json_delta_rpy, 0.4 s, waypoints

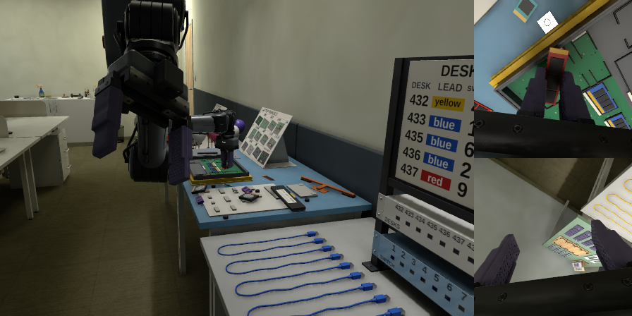R -14 -706 389, -10 -67 -74, 75 43 -49, 94. L 351 354 74, 0 0 -100, -69 73 0, 21. Base. Camera -19 -1100 490, 27 93 -25, 96 -27 1

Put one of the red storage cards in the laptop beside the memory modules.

{"right": {"position": {"x": 0.0, "y": 0.0, "z": 0.2}}, "left": {"position": {"x": -13.6, "y": 25.2, "z": -3.4}, "rotation": {"roll": -0.2, "pitch": 0.4, "yaw": 39.3}, "grip": 0.16}, "base": {"forward": 0.0, "left": 0.2, "turn_left": 0.0}}
